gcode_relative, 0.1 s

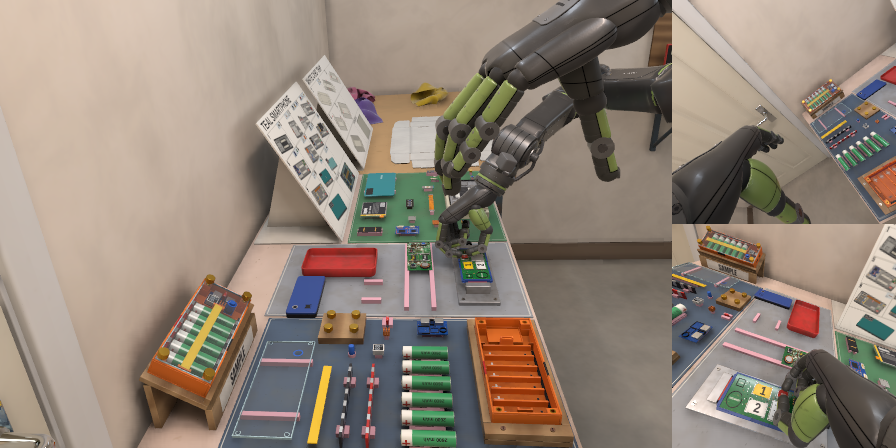R 420 -216 864, -8 35 -93, 99 -9 -12, 0, tips 17 35 106, 19 56 108, 6 44 68, -10 41 61, -21 40 55. L 419 274 1214, 0 0 -100, -100 0 0, 96, tips 15 12 123, 21 -106 124, 4 -106 125, -13 -107 122, -28 -104 102. Base. Camera 507 700 1368, 14 -90 -42, -99 -12 -7

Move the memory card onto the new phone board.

T1 G91 G1 X-0.7 Y-0.5 Z0.0 A-0.8 B-0.2 C0.0 S0.0
